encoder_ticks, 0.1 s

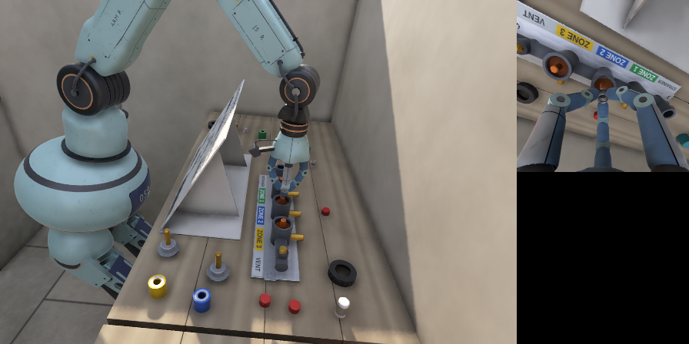R joints 13 22 106 3 43 -100, 445 -104 101, 0 0 -100, 9 100 0, 13, tips 0 -15 146, 13 7 146, -12 7 145. Torso joints 234. Base. Camera 370 -713 521, 1 85 -53, 100 4 8
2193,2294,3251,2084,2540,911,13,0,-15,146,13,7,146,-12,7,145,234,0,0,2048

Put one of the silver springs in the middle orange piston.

2193,2297,3250,2084,2539,912,0,0,-6,141,0,2,139,-2,-1,139,234,0,0,2048
